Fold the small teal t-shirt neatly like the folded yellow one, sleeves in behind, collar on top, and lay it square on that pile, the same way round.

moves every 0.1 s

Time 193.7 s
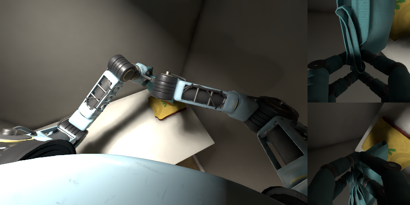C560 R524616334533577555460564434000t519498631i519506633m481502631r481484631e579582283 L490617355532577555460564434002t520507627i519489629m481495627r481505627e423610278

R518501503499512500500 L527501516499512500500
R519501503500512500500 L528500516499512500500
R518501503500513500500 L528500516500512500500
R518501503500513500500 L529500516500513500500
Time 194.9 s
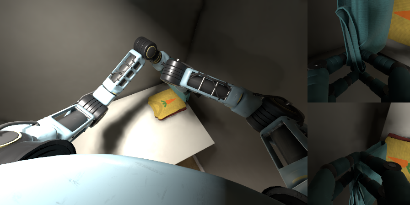C560 R541617338550578537437562454000t519498631i519506633m481502631r481484631e581580283 L517619370550578537437562454002t520507627i519489629m481495627r481505627e441600297

R512500504500509500500e501493503 L522500511501509500500
R511500504500509501500r500540474e499495503 L521500510501509500500
R510500503500508501500e500496502 L518500508500508500500
R509500503500507501500e500496502 L516499507500507500500
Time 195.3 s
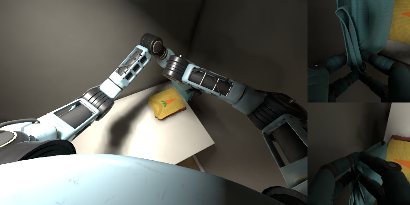C560 R545617340554579530431562461000t519498631i519506633m481502631r481484631e581578284 L526619375554579530432562462002t520507627i519489629m481495627r481505627e448595301

R508500502500506500500e500496502 L514499505500506500500
R506500501500505500500 L512499504
R505500501 L510500503500504500500
R503499500500503500500 L507499502
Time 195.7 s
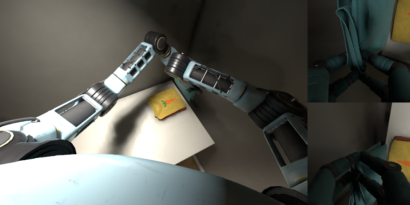C560 R547618341555579527429561465000t519498631i519506633m481502631r481484631e581577284 L530619377556579527429562465002t520507627i519489629m481495627r481505627e452591303

R502499500e500495502
Re500494502 L501499500
L500499499
hold
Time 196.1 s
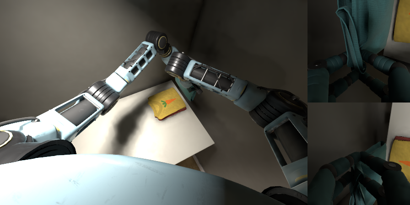C560 R548618341556579526429561466000t519498631i519506633m481502631r481484631e581576285 L531619377556579526429562466002t520507627i519489629m481495627r481505627e453590304

hold
hold
hold
hold
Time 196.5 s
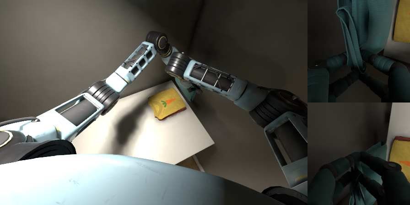C560 R548618341556579526429561466000t519498631i519506633m481502631r481484631e581576285 L531620377556579526429562466002t520507627i519489629m481495627r481505627e453590304

L499499498
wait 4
R498502498 L498501498
R497504498e499497502 L497503497
R496507497e498496503 L496506497500501500500
